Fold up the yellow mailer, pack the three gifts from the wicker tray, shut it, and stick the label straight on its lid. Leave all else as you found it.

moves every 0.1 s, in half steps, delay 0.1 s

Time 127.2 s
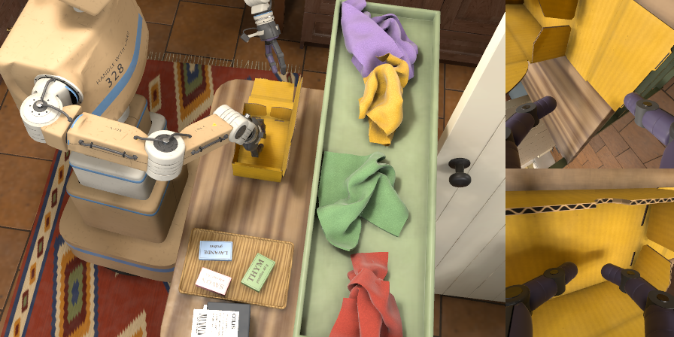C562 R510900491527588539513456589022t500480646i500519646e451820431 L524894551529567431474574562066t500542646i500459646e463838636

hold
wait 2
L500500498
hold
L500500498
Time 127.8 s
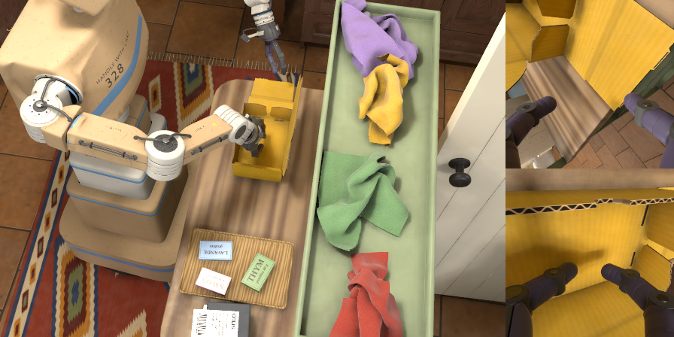C562 R510900491527588539513456589022t500480646i500519646e451820431 L524895551529567432474574562066t500542646i500459646e463838636

hold
hold
hold
R498514498 L498514498
R498528498 L498528498
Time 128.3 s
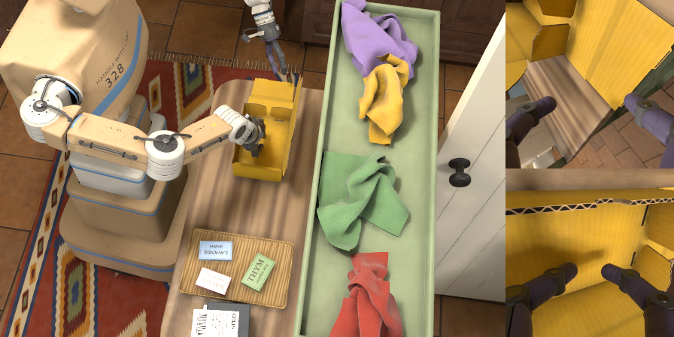C562 R510900491527588539513456589022t500480646i500519646e451820431 L524894551529567432474574562066t500542646i500459646e463838636

R498530500500502500500 L498530496
R498524498 L498524498
R496526496 L498520498
R496528494 L498514498
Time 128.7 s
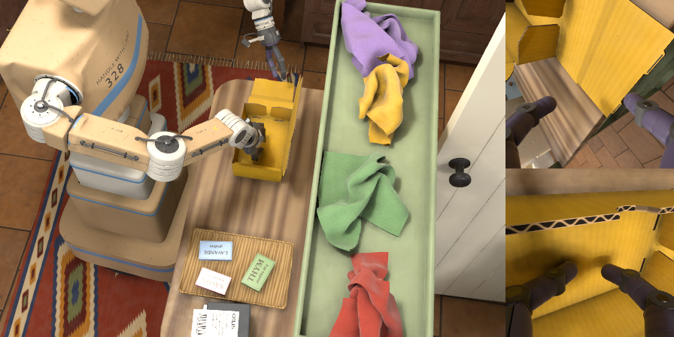C562 R510906491528588539514456589020t500482645i500519646e450824432 L524900551529567432474574562066t500542646i500459646e463841635

R496524496 L498510492
R496518498t500491504 L498508488
Rt500487505 L496504482
Rt500485506 L494500476e510500492
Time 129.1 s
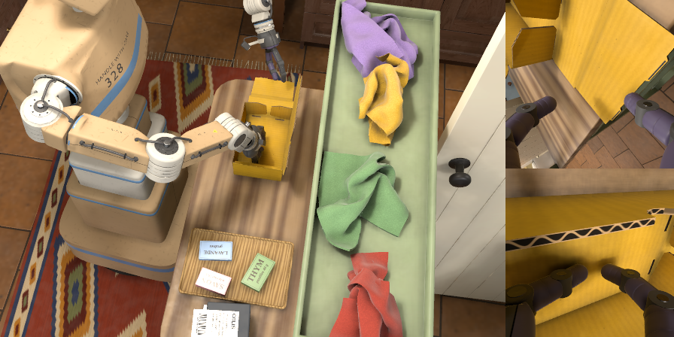C562 R510908490528588539514456589012t500490642i500519646e450825432 L524902550530567432474574562066t500542646i500459646e464842633

Rt500483507 L494494478
Rt500481507 L494490482498504502500t500497501
Rt500479507 L494488484498504502500t500495501
Rt500478507 L494486486498502502500
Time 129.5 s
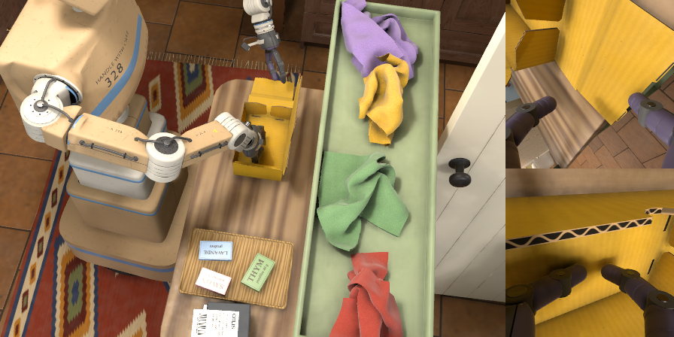C562 R510907490528588539514456589013t500489642i500519646e450825432 L524901548529568433475573563071t500547646i500459646e465841633

Rt500476507 L494484486498502502500t500490500
Rt500475507 L496484484498504502500t500489500
Rt500474507 L494480478498506502500t500488500
Rt500473507 L494474474498506502500t500487500
